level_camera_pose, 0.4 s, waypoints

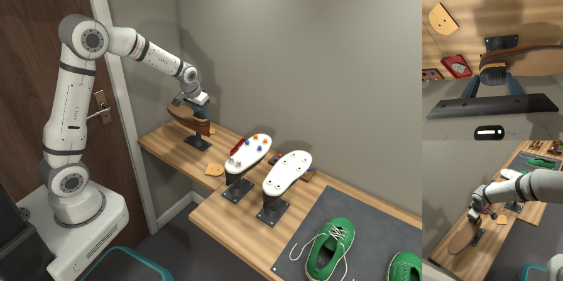R -47 589 975, 23 94 26, -76 0 66, 59. Camera 778, -1 60 80, 100 1 0
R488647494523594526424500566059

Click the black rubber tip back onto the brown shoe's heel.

R488647494521594526424499565048
